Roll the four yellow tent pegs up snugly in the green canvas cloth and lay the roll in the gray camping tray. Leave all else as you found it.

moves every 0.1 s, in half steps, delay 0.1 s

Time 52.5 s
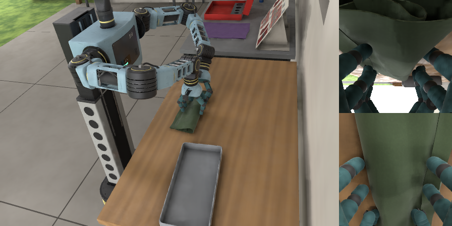C539 R504699494500600500407500536068t518458631i519542631m481542631r481458631e464620433 L511698510476572435593500464048t519532631i519468631m481468631r481532631e507638618

Lt500497499i500505499m500505499r500495499
Lt500493498i500512498m500509498r500491498
Li500511497m500506498r500494498
Lt500493499i500510498m500505499r500495499
hold
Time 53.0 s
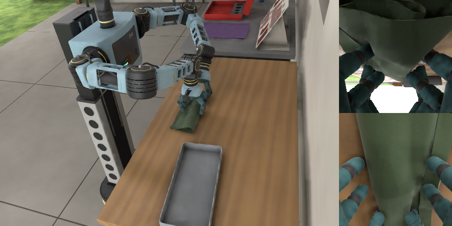C539 R504698494500600500407500536068t518458631i519542631m481542631r481458631e464620433 L511698510475572435593500465040t519528631i519471631m481480630r481521630e507638618

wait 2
Li500511498
R497500500i500498500m500498500r500502500 L497498500t500493499m500501500r500499500
R497504500t500504500i500492500m500492500r500508500 L497492500
R497506500t500500499i500499500m500499500r500501500 L497486500
R497510500t500504500i500494500m500494500r500506500 L497482500
R497510500t500501500i500501500m500502500r500498500 L497482500i500512498m500501500r500499500
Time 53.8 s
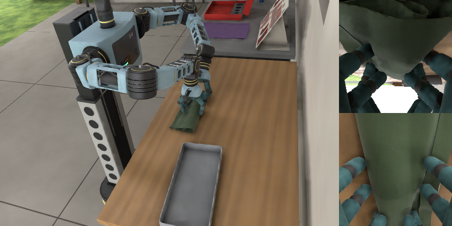C539 R504699494500600500407500536062t518460631i519538631m481538631r481462631e464621433 L511698510475572435593500465040t519527631i519471631m481482630r481519630e507638618

R497510500t500501500i500501500r500499500
R497508500 Lt500492498i500513497m500502499r500498499
hold
hold
hold
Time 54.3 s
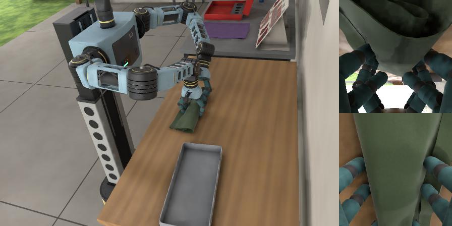C539 R504701494500600500407500536062t518461631i519539631m481540631r481461631e465622433 L511695510475572435593500464039t519527631i519471631m481483629r481517629e507637618

hold
Rt500505500i500495500m500495500r500505500
Rt500512500i500488500m500488500r500512500
Rt500512500i500488500m500488500r500512500 Lt500495499i500508498m500502500r500498500
Rt500512500i500488500m500488500r500512500 Li500505500
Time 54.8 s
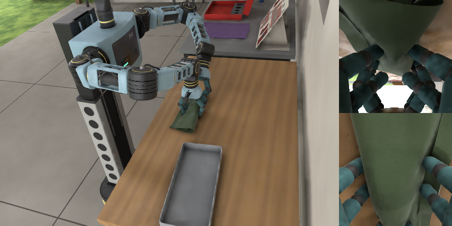C539 R504701494500600500407500536055t518465631i519536631m481536631r481464631e465622433 L511695510475572435593500464023t519521630i519481629m481484629r481517629e507637618

Rt500511500i500488500m500488500r500511500 Lt500497500m500502500r500498500
Rt500503499i500495499m500495499r500504499 Lt500497500i500503500m500502500r500498500
Rt500507498i500488498m500489498r500510498 Li500501500
Rt500508498i500487497m500487497 Lt500499500m500500501r500500501
Lt500500501i500499501m500498502r500502502
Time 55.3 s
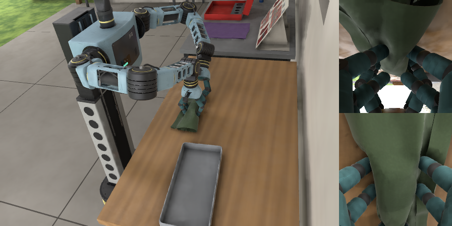C539 R504701494500600500407500536045t518470631i519532632m481531632r481472631e465622433 L511695510476572435593500465015t519517630i519485629m481486629r481514629e507637618

Rr500510498 Li500498501
Rm500488498 Lm500498501r500502501
hold
hold
hold
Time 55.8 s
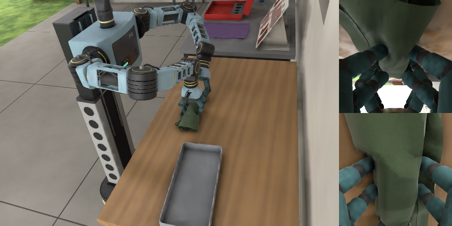C539 R504701494500600501407500536044t518471631i519531631m481530631r481472631e465622433 L511695510476572435593500464017t519518631i519484630m481484630r481516630e507637618

hold
hold
Li500499501
hold
hold
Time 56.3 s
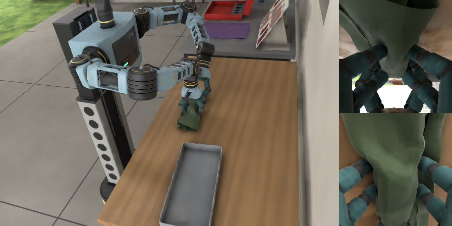C539 R504701494500600501407500536044t518471632i519531631m481530632r481472631e465622433 L511695510475572435593500464018t519518631i519484630m481484630r481516630e507637618

hold
hold
hold
hold
hold
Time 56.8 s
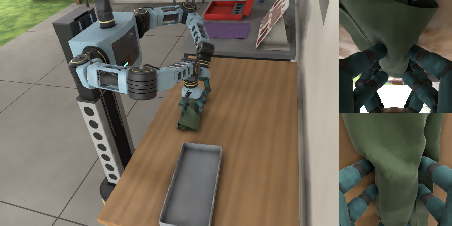C539 R504701494500600501407500536043t518471632i519531631m481530632r481472631e465622433 L511695510475572435593500465018t519517631i519483631m481484630r481516630e507637618

Lt500504501i500495501m500495501r500505501
Li500494501
Li500493501
Lt500501500m500498500
Li500495501
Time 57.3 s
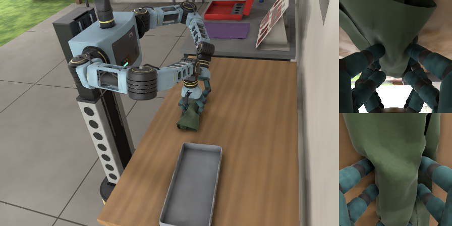C539 R504701494500600501407500536043t518471631i519531631m481530632r481472631e465622433 L511695510475572435593500465024t519521632i519480631m481480631r481520631e507637618

hold
Li500498500
Li500501500
Li500503500
Li500503500
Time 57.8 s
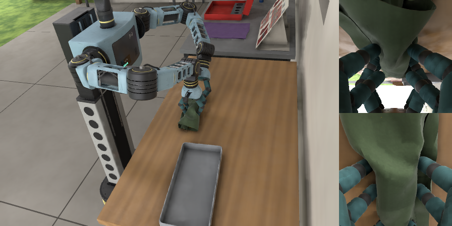C539 R504701494500600500407500536043t518471631i519530631m481530632r481473631e465622433 L511695510475572435593500464029t519521631i519476632m481479631r481521631e507637618

hold
hold
Li500501499
hold
Li500502499
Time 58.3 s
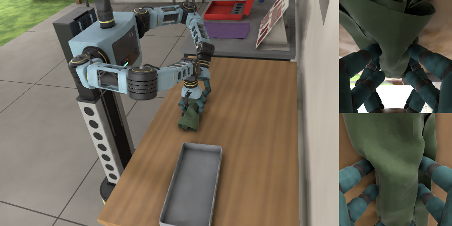C539 R504701494500600500407500536043t518471631i519531631m481530632r481472631e465622433 L511695510475572435593500464027t519521631i519478632m481479631r481521631e507637618

hold
hold
hold
hold
Li500502500
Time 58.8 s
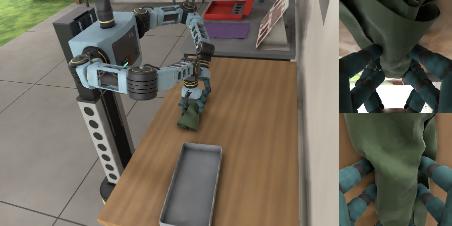C539 R504701494500600500407500536043t518471631i519531631m481530632r481472631e465622433 L511695510475572435593500465026t519521631i519478631m481479631r481521631e507637618

hold
hold
hold
hold
hold
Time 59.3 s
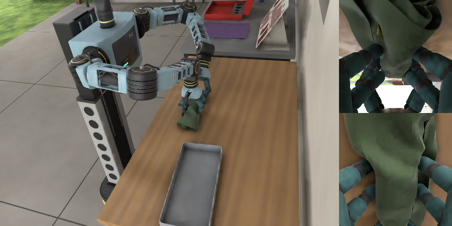C539 R504701494500600500407500536043t518471631i519531631m481530632r481472631e465622433 L511695510475572435593500465026t519521631i519479631m481479631r481521631e507637618

hold
hold
Li500502499
hold
hold
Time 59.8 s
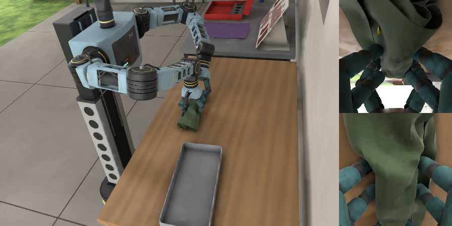C539 R504701494500600501407500536043t518471631i519531631m481530632r481472631e465622433 L511695510475572435593500465026t519521631i519479631m481479631r481521631e507637618

hold
hold
hold
hold
Li500501500
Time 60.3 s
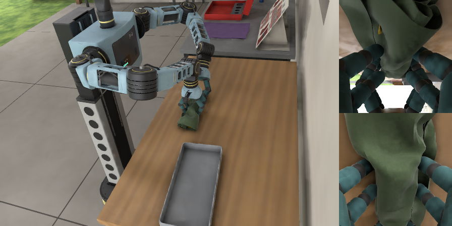C539 R504701494500600501407500536043t518471631i519531631m481530632r481472631e465622433 L511695510475572435593500465025t519521631i519479631m481479631r481521631e507637618

hold
hold
hold
Li500501500
hold
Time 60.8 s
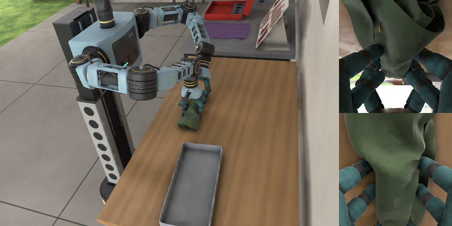C539 R504701494500600500407500536043t518471631i519531631m481530632r481472631e465622433 L511695510476572435593500465025t519521631i519479631m481479631r481521631e507637618

hold
hold
hold
Lt500501500i500499500m500499500
Lt500513500i500486500m500487500r500513500
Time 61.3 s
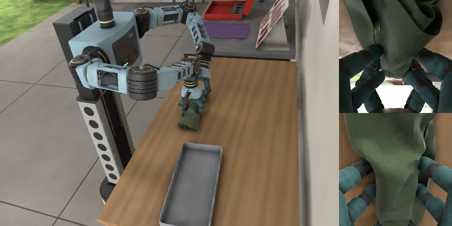C539 R504701494500600500407500536043t518471631i519531631m481530632r481472631e465622433 L511695510475572435593500465025t519521631i519479631m481479631r481521631e507637618

Lt500516500i500481500m500484500r500516500
Li500485500
Li500492500
Li500498500
hold
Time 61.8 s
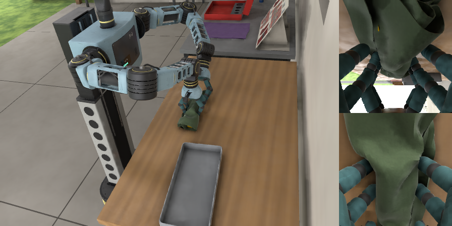C539 R504701494500600500407500536043t518472631i519531631m481530632r481472631e465622433 L511695510476572435593500465057t519536631i519463631m481465631r481535631e507637618

R497496500 L504488512
R497488500 L510470533
R497482500 L515454551
R498478501 L517446560
R497476500 L521444564510502497500
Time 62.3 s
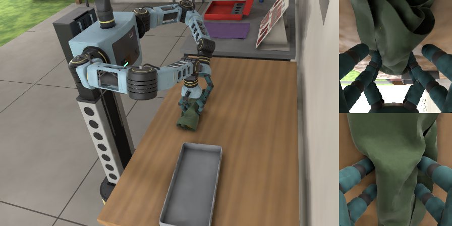C539 R504700494500600500407500536043t518472631i519531631m481530632r481472631e464621433 L512692515476572435594500465058t519537631i519463631m481463631r481537631e505635622

R497474500 L522444566527502490500
R499478498 L521448569545502484500e498456507
R499484498 L523450570556502478500
L524450572562500476500
L525450574564500475500
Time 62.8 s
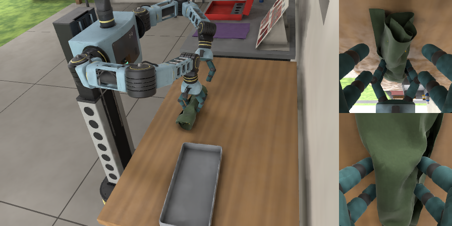C539 R504695494500600500407500536043t518472631i519531631m481530632r481472631e464619432 L517681530481585451593500464058t519537631i519463631m481463631r481537631e501628628

R497498500 L525450574565500477500
L524452572566500475500
L517460557554500479500
L511474534
hold
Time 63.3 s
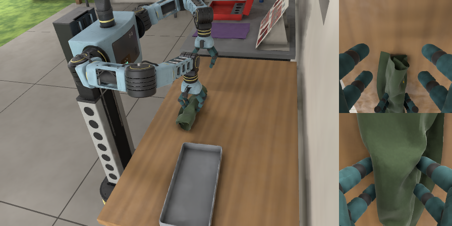C539 R504695494500600500407500536042t518472631i519530631m481529632r481473631e464619432 L523671546497600493593500464058t519537631i519463631m481463631r481537631e504620623

hold
hold
hold
hold
hold
L496500498
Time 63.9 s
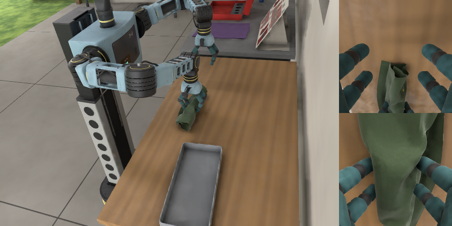C539 R504695494500600501407500536042t518472631i519530631m481529632r481473631e464619432 L524670548500600499593500464058t519537631i519463631m481463631r481537631e505619622

hold
hold
L496498498
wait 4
R499464478
R501430454
R503406433
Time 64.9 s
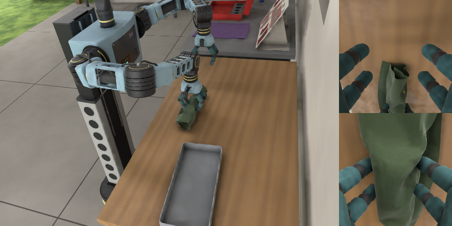C539 R504692493500600500407500536042t518472631i519530631m481529632r481473631e463618432 L524670548500600499593500464058t519537631i519463631m481463631r481537631e505619622

R501408422
R502424409500498500500
R504446395
R507468385498496501500
R506486378498496501500e443500457
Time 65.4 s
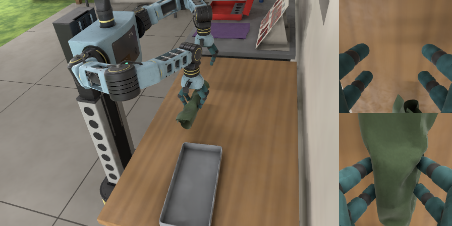C539 R506676474501600501406500535042t518472631i519530631m481529632r481473631e453612421 L523670548500600499593500464058t519537631i519463631m481463631r481537631e505619622

R505496376498496501500 Le500494497
R505498376497496500500
R505500376497496500500
R505500376497496500500
R505500376498496501500
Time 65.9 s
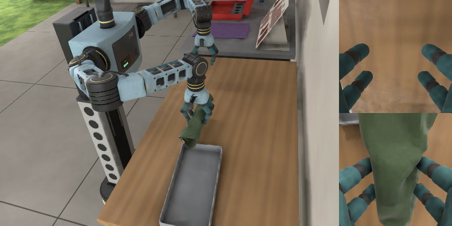C539 R508676448500600501405500532042t518472631i519530631m481529632r481473631e441613413 L523670547500600499593500464058t519537631i519463631m481463631r481537631e505619622

R505500376498496501500
R506500378497496500500
R506500378499496498500
R508498377499496498500
R508498377497496500500
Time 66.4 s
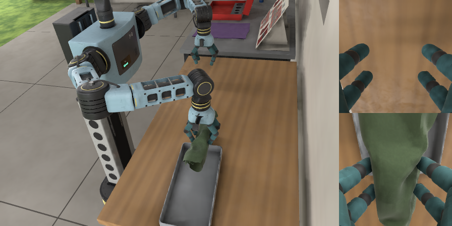C539 R510676422500600501404500529042t518472631i519530631m481529632r481472631e434616409 L523670547500600499593500464058t519537631i519463631m481463631r481537631e505619622

R506500378497496500500
R506500378497496500500e515502506
R506500378497494500500
R507498385
R503498420
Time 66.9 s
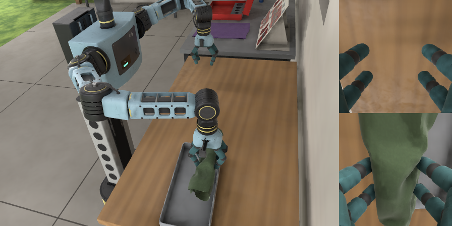C539 R511676395500600501403499526042t518472631i519530631m481529632r481472631e435618409 L523670547500600499593500464058t519537631i519463631m481463631r481537631e505619622

R502498459
hold
hold
hold
hold
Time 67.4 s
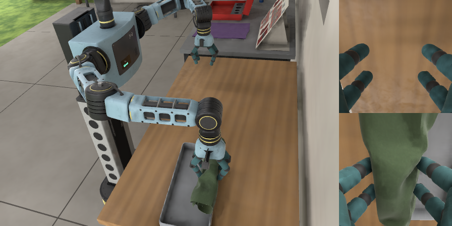C539 R512676388500600500403500525042t518472631i519530631m481529632r481472631e438618410 L523670547500600499593500464058t519537631i519463631m481463631r481537631e505619622

R498498501499498498500
hold
R497496502
R497500502
R497522502
R492546503
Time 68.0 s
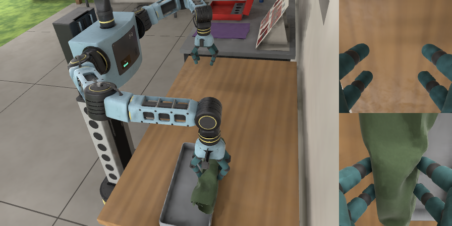C539 R512676388501600500403501525042t518472631i519530631m481529632r481472631e438618410 L523670547500600499593500464058t519537631i519463631m481463631r481537631e505619622

R485558504
R476556505
R466544508
R458534511
R457530512
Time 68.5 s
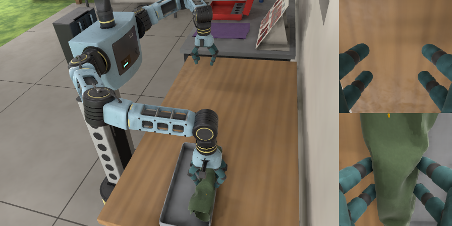C539 R509687388500600499403500525042t518472631i519530631m481529632r481472631e435622408 L523670547500600499593500464058t519537631i519463631m481463631r481537631e505619622

R457530512
R458532511
R460534513
R461532511
R466530511
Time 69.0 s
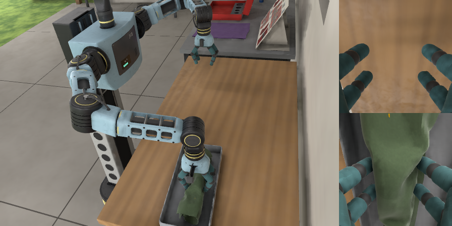C539 R500694390501600499403501525042t518472631i519530631m481529632r481472631e426624405 L523670547500600499593500464058t519537631i519463631m481463631r481537631e505619622

R473526508
R482522506
hold
hold
hold
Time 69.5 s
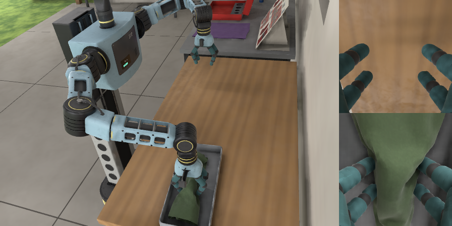C539 R495699392501600500403501525042t518472631i519530631m481529631r481472631e421626404 L523670547500600499593500464058t519537631i519463631m481463631r481537631e505619622

hold
R498498501
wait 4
R498498501
hold
hold
hold
Rt500507498i500490498m500490498r500510498
Rt500503499i500494499m500495499r500505499
Rt500496500i500501500m500502500r500497500
Rt500493500i500505500m500506500r500493500
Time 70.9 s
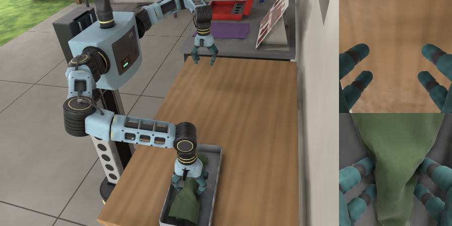C539 R495699392500600500403500525043t518471631i519530631m481529631r481472631e421626404 L523670547500600499593500464058t519537631i519463631m481463631r481537631e505619622

Rt500493500i500506500m500507500r500493500
Rr500494500
Rt500498500i500503500r500497500
Ri500501500m500501500
R498492501
